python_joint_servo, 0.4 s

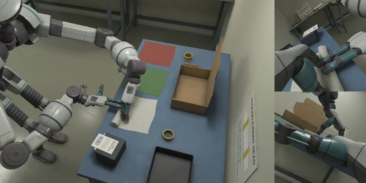R joints 81 38 -84 124 -17 -83 91, 687 -10 803, 56 7 -83, 83 -3 55, 119, tips 154 1 39, 37 178 118, 6 190 125. L joints 98 27 -64 81 92 -72 -42, 798 -13 875, 0 -1 -100, -4 100 -1, 94, tips 21 0 154, 30 -115 155, 6 -114 155. Torso joints 384. Base. Camera 1096 -807 1939, -20 65 -74, 96 29 0
right.servo_j([1.419, 0.663, -1.468, 2.161, -0.293, -1.444, 1.582])
right.gripper.move(0.119)
right.move_thumb(0.154, 0.001, 0.039)
right.move_index(0.037, 0.178, 0.118)
right.move_middle(0.006, 0.190, 0.125)
left.servo_j([1.709, 0.476, -1.118, 1.416, 1.605, -1.259, -0.737])
left.gripper.move(0.094)
left.move_thumb(0.021, 0.000, 0.154)
left.move_index(0.030, -0.115, 0.155)
left.move_middle(0.006, -0.114, 0.155)
torso.move(0.384)
base.move(0.000, 0.000, 0.000)

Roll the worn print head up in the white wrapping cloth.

right.servo_j([1.431, 0.659, -1.461, 2.138, -0.271, -1.424, 1.580])
right.move_index(0.037, 0.177, 0.119)
right.move_middle(0.006, 0.190, 0.126)
left.servo_j([1.715, 0.467, -1.116, 1.393, 1.608, -1.264, -0.750])
left.gripper.move(0.105)
left.move_thumb(0.021, 0.005, 0.154)
left.move_index(0.030, -0.121, 0.155)
left.move_middle(0.006, -0.121, 0.155)
